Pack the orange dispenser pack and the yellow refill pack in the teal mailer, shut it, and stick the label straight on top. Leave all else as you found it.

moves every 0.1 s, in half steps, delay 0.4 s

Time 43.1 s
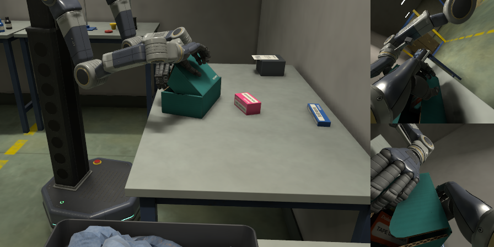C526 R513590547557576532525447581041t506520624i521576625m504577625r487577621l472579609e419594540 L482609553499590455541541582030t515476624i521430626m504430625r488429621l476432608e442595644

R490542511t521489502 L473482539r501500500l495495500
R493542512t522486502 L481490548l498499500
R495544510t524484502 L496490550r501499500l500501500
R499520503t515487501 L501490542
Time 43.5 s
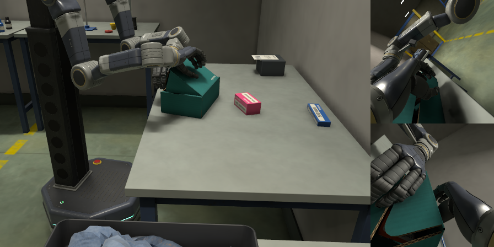C526 R510594547558575531524447581035t506526622i521576625m504577625r487577621l472579609e415595542 L479608555500589455540541582030t515476624i521430626m504430625r487431622l473428609e439596647

R499518506t514486501 L499494529l501501500
Rt514485501 L500496514
Rt513484501
Rt513483501
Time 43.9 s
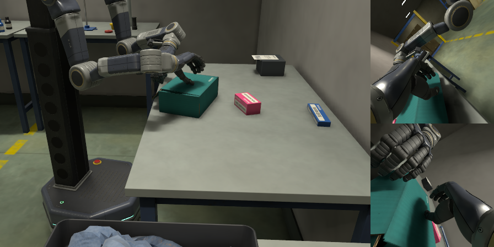C526 R510598548558575531525447581039t517523624i521576625m504577625r487577621l472579609e414596543 L477606565500589455540541582030t515476624i521430625m504430625r488430622l472428609e435598651

Rt512482501
Rt512481500
Rt512481500
Rt511480500 L499500498
Rt511479500 L501500497
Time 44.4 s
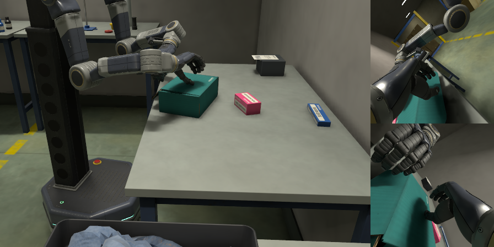C526 R510598548558575531525447581040t517522624i521576625m504577625r487577621l472579609e414596543 L477605567499589455540541582030t515476624i521430626m504430625r488430622l473428609e434598652

hold
Rt511478500 L500498500
Rt510478500
Rt510477500
L490500499499500503500
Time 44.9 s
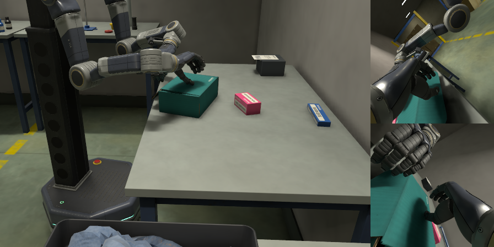C526 R510598548558575532524447581041t517520624i521576625m504577625r487577621l472579609e414596543 L477605567499589455540541582030t515476624i521430626m504430625r488430622l473428609e435598651

Rt510477500 L473502496502500506500
Rt510477500 L458502494505498511500
Rt509476500 L445502492506498513500
R504516500 L440504491506500513500
R518510498t509475500 L440504491505500516500
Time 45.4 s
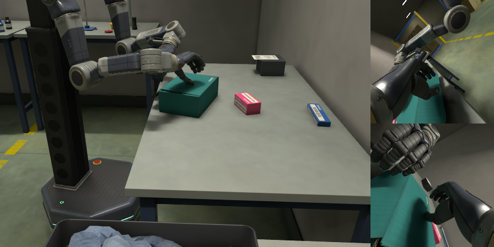C526 R510598549558575532524447581042t516519624i521576625m504577625r487577621l472579609e414596543 L474605566497590456539542582030t515476624i521430626m504430625r488430622l472428609e433598652

R529502493 L448504493504500514500
R534492490t504478499 L461504494504500510500
R535484487t501480499 L475502497502500506500
R529474489t499487499 L489500498
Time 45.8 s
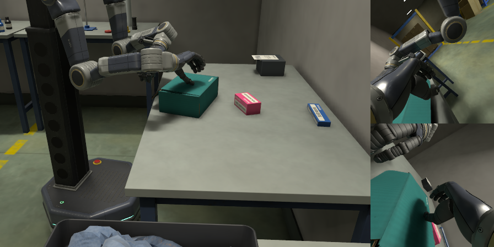C526 R511597549557576532525447581045t521517625i521576625m504577625r487577621l472579609e415595542 L461606565488591459534542584030t515476624i521430626m504430625r488430622l472428609e428600654

R527474490t497498500
R530488488t491515501 L497498502500500500500
R535502487t491520500
R539506487t493517500
